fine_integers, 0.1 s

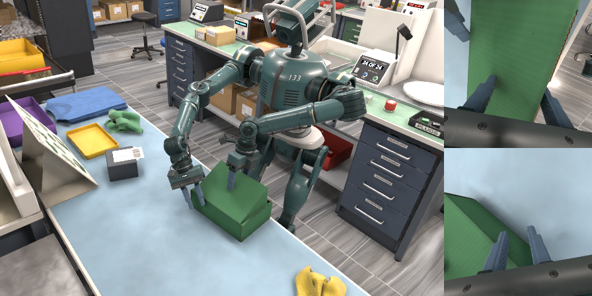R 637 36 917, 8 54 -84, 65 -67 -36, 30. L 507 106 967, 19 -1 -98, -98 6 -19, 66. Base. Camera 1260 632 1726, -65 -52 -56, -64 77 4
63706,3627,91737,-24615,-8796,-3699,3003,50736,10611,96745,-20581,21847,-2166,6645,0,0,0

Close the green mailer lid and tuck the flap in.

63825,3467,91799,-24678,-8826,-3689,3003,50404,10769,95513,-20965,22057,-1513,6560,16,-6,0
